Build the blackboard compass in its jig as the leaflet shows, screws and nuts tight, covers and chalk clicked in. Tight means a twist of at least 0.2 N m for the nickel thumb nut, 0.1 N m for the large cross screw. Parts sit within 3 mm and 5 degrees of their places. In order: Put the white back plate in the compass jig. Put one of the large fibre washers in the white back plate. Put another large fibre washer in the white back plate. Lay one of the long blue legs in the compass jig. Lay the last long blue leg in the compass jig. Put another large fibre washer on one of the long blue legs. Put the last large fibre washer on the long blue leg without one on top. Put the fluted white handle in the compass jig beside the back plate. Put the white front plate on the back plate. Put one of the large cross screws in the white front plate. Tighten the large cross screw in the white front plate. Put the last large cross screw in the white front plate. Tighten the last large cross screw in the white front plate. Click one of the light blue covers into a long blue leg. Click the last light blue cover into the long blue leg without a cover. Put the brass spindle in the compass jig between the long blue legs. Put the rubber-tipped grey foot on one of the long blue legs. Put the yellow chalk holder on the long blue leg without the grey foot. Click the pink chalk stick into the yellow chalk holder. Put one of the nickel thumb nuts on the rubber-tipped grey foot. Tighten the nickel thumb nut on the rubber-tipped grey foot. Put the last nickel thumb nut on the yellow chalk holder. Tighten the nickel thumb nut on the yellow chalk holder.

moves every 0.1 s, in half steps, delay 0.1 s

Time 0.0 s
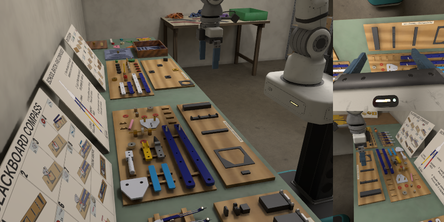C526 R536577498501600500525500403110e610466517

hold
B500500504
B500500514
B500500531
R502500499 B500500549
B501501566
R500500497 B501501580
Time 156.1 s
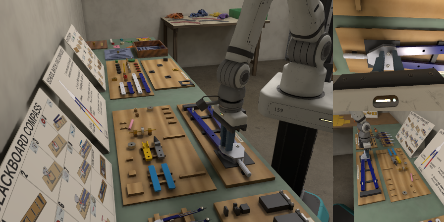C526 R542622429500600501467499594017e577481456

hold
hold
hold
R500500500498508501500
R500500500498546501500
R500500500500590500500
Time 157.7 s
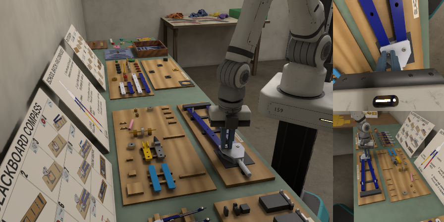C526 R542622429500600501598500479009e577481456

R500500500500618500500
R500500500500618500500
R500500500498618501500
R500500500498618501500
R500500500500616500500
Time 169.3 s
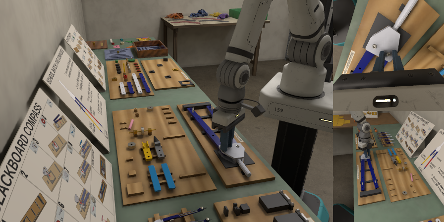C526 R542622429501600501435501424018e576481456

R500496500
R500490500
R500488500
R501488502
R501492502
hold
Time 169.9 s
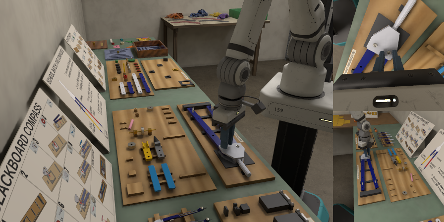C526 R543620429501600501435501424018e578480458

R500498500
hold
R500498500500500500482
R498500501
hold
hold
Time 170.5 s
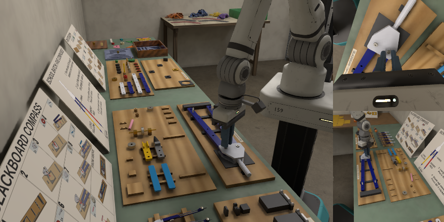C526 R542620430501600501435501424003e578480458

hold
R502504499
R500510500
R500516500
R500518500
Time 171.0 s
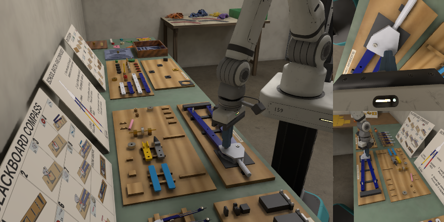C526 R542622429501600501435501424000e577481457

R500518500
R500526500
R500528500500512500500
R500530500500530500500
R500530500502546499500
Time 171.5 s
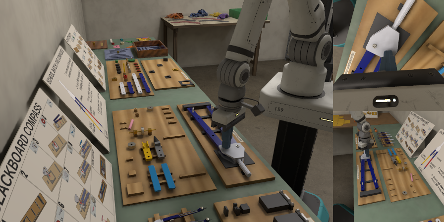C526 R542622429500600500428500431000e576481456

R500530500502556499500
R500530500502562499500
R500530500500566500500
R502530499500562500500
R502530499500554500500
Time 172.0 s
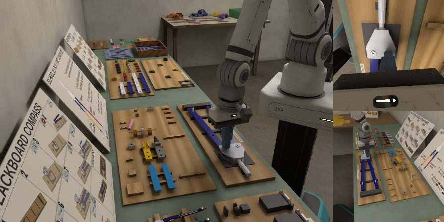C526 R542622430500600500403500476000e576481456

R502530499502542499500
R500530497502530499500
R500530497499520498500
R500530497499514498500
R500530497500510500500
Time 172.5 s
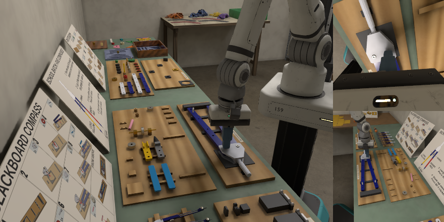C526 R542622430500600500400500501000e576481457

R500530497502508499500
hold
hold
R502518499500502500500
R502506499
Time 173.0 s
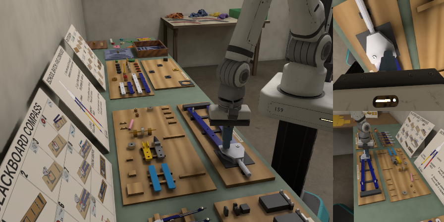C526 R542622430500600500400500504000e577481457

R502484499
R502464499
R500458500
R500468500
R500484500
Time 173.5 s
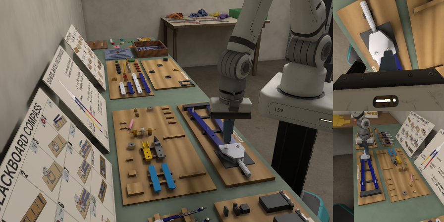C526 R542614429500600500400500505000e581477460

R500494500
hold
hold
R489502494500498500526
R478502487500496500500
R459502477500494500500
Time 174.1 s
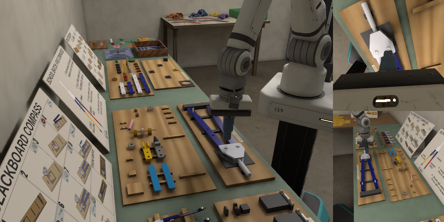C526 R541614429500600500400500504005e580477460

R443502467500490500500
R428504459500488500500
R417504453500486500500
R412504450500486500500
R412504450500484500500
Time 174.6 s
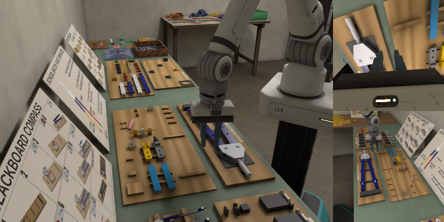C526 R524615419501600501400501494026e570486454

R412504450500484500500
R413504451498486501500
R422508456498488501500
R436514463498490501500
R459522477500492503500
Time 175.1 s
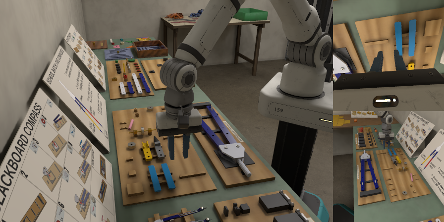C526 R502616407501600501402501481026e559499448

R480524489
R495514497
R500506500500500500500
hold
R500500500
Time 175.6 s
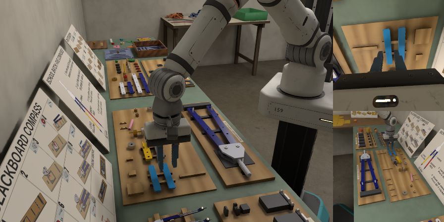C526 R498620404500600501402501479026e557503446

R500500500
R500506500
R500516500
R500524500
R500528500
R501528502
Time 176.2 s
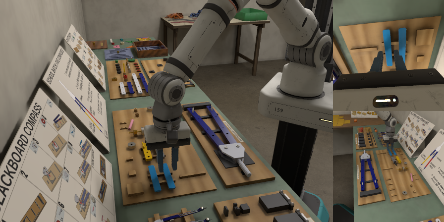C526 R498624404500600501402500479026e555505445

R500522500
R500510500
hold
hold
R500500500500500500474
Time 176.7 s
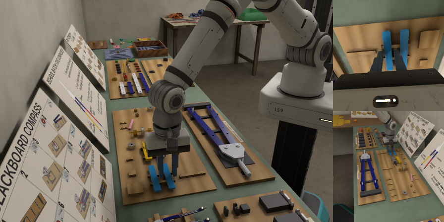C526 R498628404500600501402500479026e554507444

hold
hold
hold
hold
hold
R501492502
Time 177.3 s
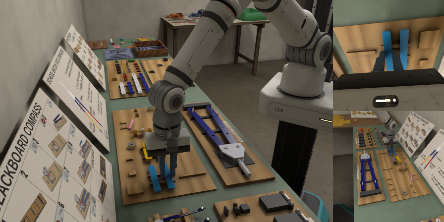C526 R498628404500600501402500479017e554507444

R501480502
R503462503
R506444510
R519440528
R537452555500502500500
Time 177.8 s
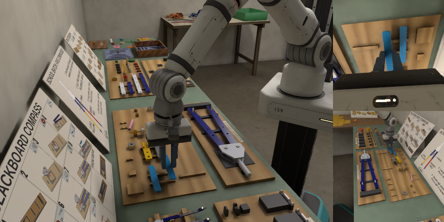C526 R500617407500600501402500479017e559499448

R551472575
R556488584499502498500
R559496587499502498500
R557500588502504499500
R557500588
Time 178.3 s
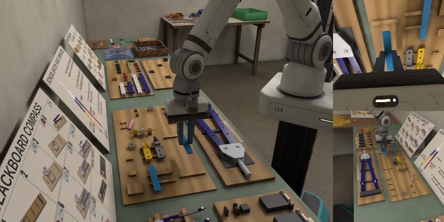C526 R514614428500600500402500481017e567485460

R557500588502502499500
R559500587500502500500
R559500587500504500500
R559500587
R557500588502502499500
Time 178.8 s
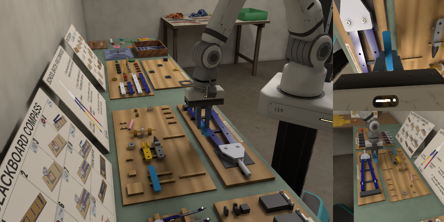C526 R529614450500600499401500484017e575476472

R557500588502502499500
R559500587
R555508579501502502500
R546518569
R531528548502502499500
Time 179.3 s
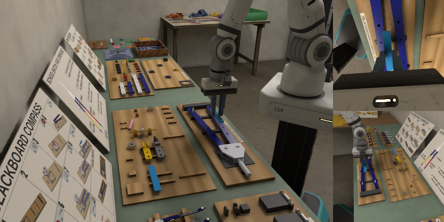C526 R544615472500600500401500485017e581472482

R514530522
R505524506
R500512500
hold
hold
